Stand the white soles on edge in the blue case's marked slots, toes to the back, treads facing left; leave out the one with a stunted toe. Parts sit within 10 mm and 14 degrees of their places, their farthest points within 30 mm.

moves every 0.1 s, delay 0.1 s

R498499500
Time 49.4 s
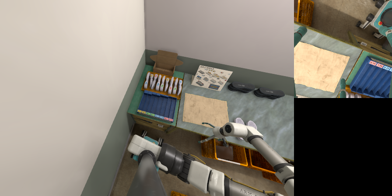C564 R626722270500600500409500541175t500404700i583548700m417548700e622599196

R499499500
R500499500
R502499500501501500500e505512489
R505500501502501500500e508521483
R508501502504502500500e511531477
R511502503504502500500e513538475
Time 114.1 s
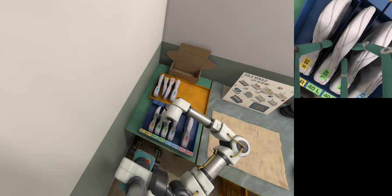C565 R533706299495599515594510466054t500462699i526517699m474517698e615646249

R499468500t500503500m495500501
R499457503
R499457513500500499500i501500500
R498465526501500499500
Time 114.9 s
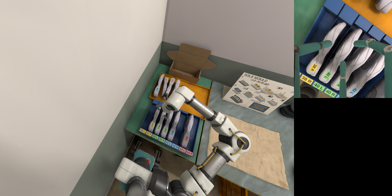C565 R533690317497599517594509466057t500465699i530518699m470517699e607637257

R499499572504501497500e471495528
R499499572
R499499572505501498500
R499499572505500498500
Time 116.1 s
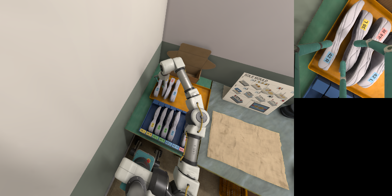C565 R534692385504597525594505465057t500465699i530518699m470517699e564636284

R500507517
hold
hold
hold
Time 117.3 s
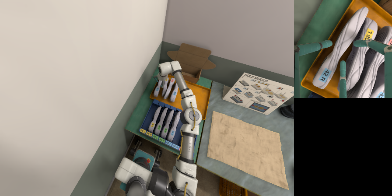C565 R534704389505596528594505466057t500465699i530518699m470517699e563643285

R499512499
R498507499
hold
hold
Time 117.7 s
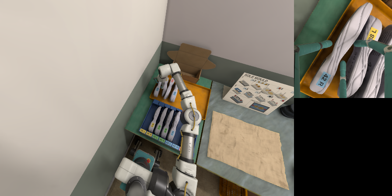C565 R534708389505596528594505466057t500465699i530518699m470517699e563645285

hold
R498500499t500503500i498499500m502499500
R498501499t500508500i493496500m507496500
R497502500t500512500i490494500m510494500
R497501500t500512500i490494500m510494500
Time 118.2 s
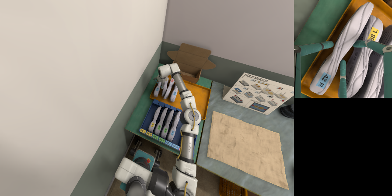C565 R534708389505596528594505466043t500472699i524514699m476514699e563645285

R497500500t500502500i498498500m503499500
Rt500508497i491495497m510494496
Rt500515495i483489494m518488493
Rt500519493i479487491m522486491
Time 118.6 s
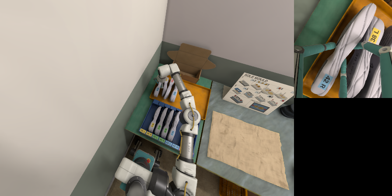C565 R534709389505596528594505466031t500476699i516512698m484512698e562645286

Rt500518494i483488493
R498497499t500521494i485487493m516486493
R498492499i487487495
R496483500m513486495
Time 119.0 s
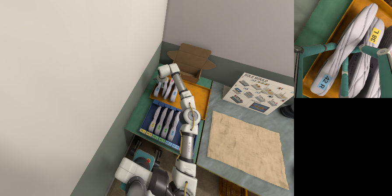C565 R533708389505596528594505466023t500476698i509511696m491512696e562645285

R495466500501500500500
R493450498501500501500
R492438492
R491433483i489486494m511486494
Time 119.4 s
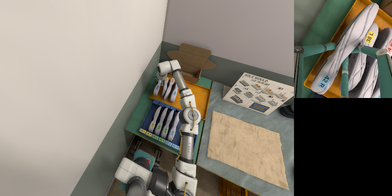C565 R532695389504596529594506466022t500476699i508511696m492511697e560638285

R488439470
R489449457
R496466444
R506481436i490485494m510485494
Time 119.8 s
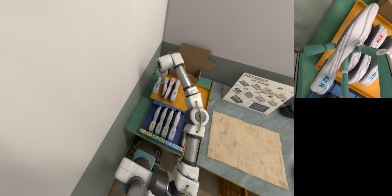C565 R529678378504596529594507466022t500476699i509511696m492511697e569629281

R517492431
R525497431
R529499431
R531500431499501501500
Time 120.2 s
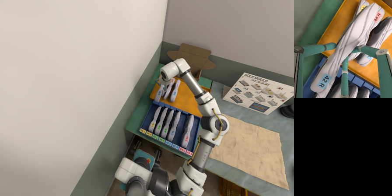C565 R536676356504595530594507466022t500476699i509511696m492511697e590628270

R531500431
R531500432
R531500432i491484494
R530500433
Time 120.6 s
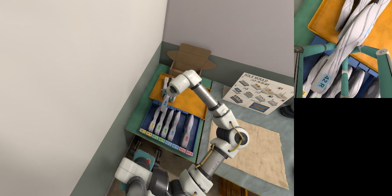C565 R546676335503595530593508465022t500476699i509511696m492511697e606630255

R531500433
R531499433499501500500
R530499433m509484494
R530499432e531508440
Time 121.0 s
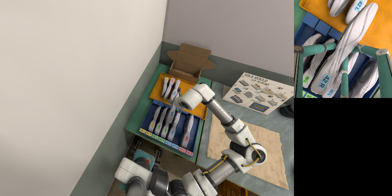C565 R556676313503595530593508465022t500475699i509510696m492511696e619632238

R530499433e529508435
R530499434499501499500
R527500440i492484495
R522501450
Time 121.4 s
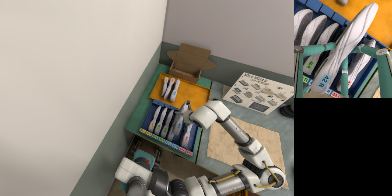C565 R566677293504595530593507464022t500475699i509510696m492511696e628635218

R514506467
R507510481i492483495m508484495
R502510493
R499505498499500500500
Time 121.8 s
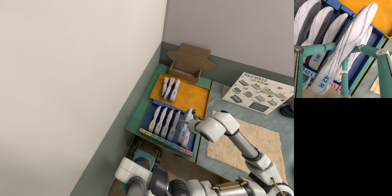C565 R570680284504596529593507464022t500475699i509510696m492510696e630638209

hold
hold
hold
R499505500498500500500
R500513501497500500500m507484495
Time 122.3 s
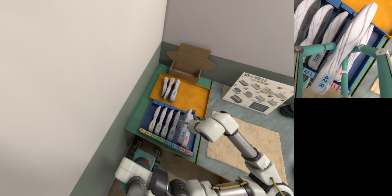C565 R570680284504596528593507464022t500475699i509510696m492510696e630638209

R500528502496500500500
R500539502496500500500
R499549501
R499551500e503520491
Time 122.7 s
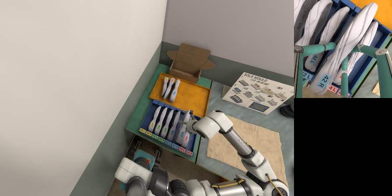C565 R570692285504597524593505463022t500475699i509510696m492510697e630643210

R498547499e504517488
R498538499
R498527499i493483494m506484495
R499518499
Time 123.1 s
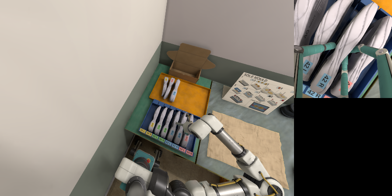C565 R570706284504597524593505463022t500475699i509510696m492510697e631648208

R499510499
hold
Ri494483495m505484495
hold
